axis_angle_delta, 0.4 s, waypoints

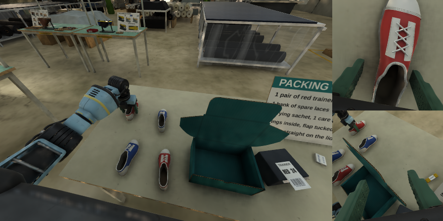R 468 -336 402, 44 62 -64, 81 -58 0, 60. L 646 322 28, 15 1 -99, 11 -99 1, 70. Base. Camera 180 15 546, 70 13 -71, 18 -98 0

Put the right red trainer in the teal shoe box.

right position: 0.0 0.0 0.0
left position: 0.0 0.0 0.0; gripper: 2.7
base: 0.0 0.0 0.0
